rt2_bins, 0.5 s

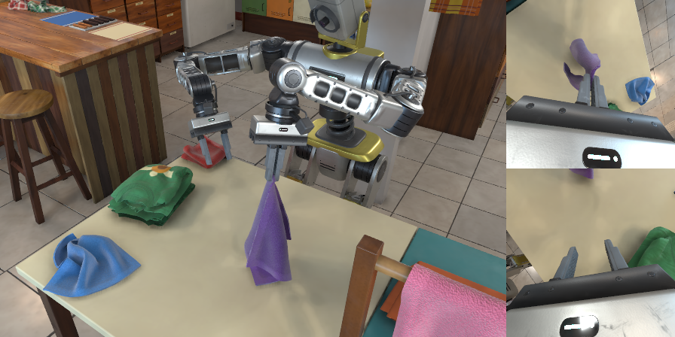R 449 -141 998, 26 51 -82, 89 -45 1, 51. L 592 132 1135, 25 4 -97, 74 -65 17, 4. Base. Camera 1223 538 1659, -67 -48 -56, -59 81 1

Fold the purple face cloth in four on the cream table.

0 129 132 128 132 127 131 138 124 129 132 132 130 109 255 128 128 128
